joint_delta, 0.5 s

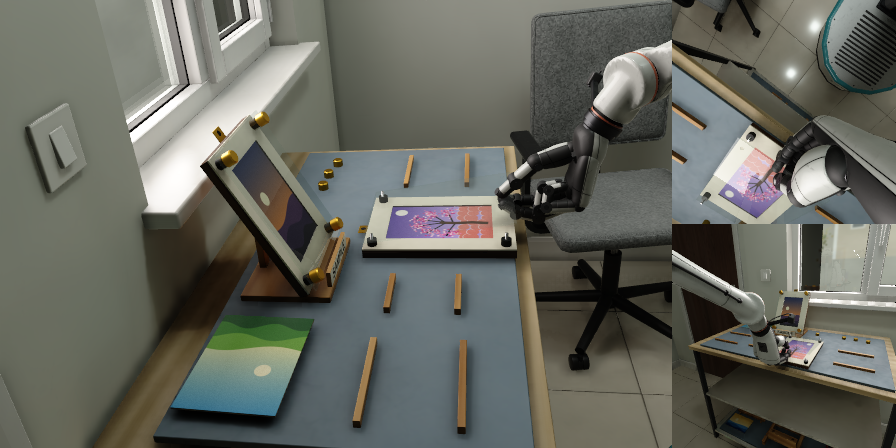R joints 27 -3 126 17 32 131, 598 -218 84, 94 -9 -34, -34 3 -94, 0, tips 22 59 175, 34 78 177, 9 77 177, -14 61 79, -32 59 72. Torso joints 327. Base. Camera 771 889 632, 11 -88 -47, -99 -8 -10

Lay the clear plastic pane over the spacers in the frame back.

R480545426334626599501t502523490i497491496m500487494r500500500l501500501 B500500500
